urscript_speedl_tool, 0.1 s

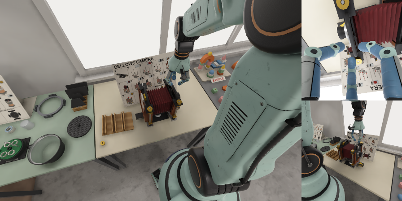R 121 459 430, 0 100 0, -89 0 46, 31, tips 0 -24 146, 20 12 147, -20 11 147. Base. Camera 771, 0 83 56, 100 0 0

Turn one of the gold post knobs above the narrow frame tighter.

speedl(in_tool([-0.132, 0.075, 0.010, 0.02, 0.02, -1.45]), a=5)
rq_move(198)
set_thumb([0.000, 0.000, 0.000])
set_index([0.000, 0.000, 0.000])
set_middle([0.000, 0.000, 0.000])
set_base([0.000, 0.000, 0.00])
